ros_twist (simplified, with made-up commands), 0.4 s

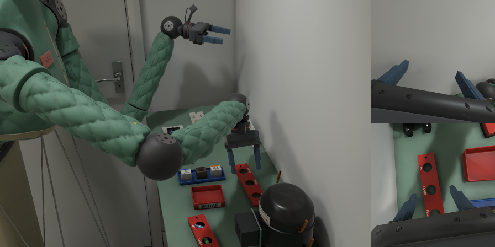R 786 -127 61, 13 -46 -88, -96 -26 0, 76. L 729 296 374, 96 -28 -11, -28 -96 3, 110. Camera 679 -1462 986, -6 87 -49, 100 4 -5

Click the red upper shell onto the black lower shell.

right_twist: {linear: {x: 0.019, y: -0.019, z: -0.021}, angular: {x: -0.01, y: 0.02, z: -0.07}}
right_gripper: {position: 0.076}
left_twist: {linear: {x: -0.001, y: 0.001, z: 0.000}, angular: {x: 0.00, y: 0.00, z: 0.00}}
left_gripper: {position: 0.110}
